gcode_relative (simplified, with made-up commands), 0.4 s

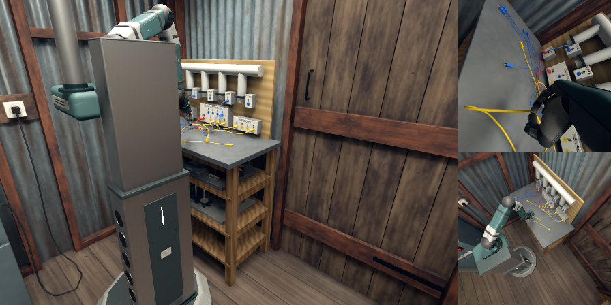R 278 -487 951, -21 -26 -94, 74 -67 2, 0, tips 18 35 107, 20 50 108, 6 44 66. Base. Camera -873 389 1325, 65 -67 -35, -72 -70 1

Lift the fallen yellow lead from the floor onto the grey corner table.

G91 G1 X23.5 Y1.3 Z-47.1 A-2.9 B2.7 C6.4 S0.2
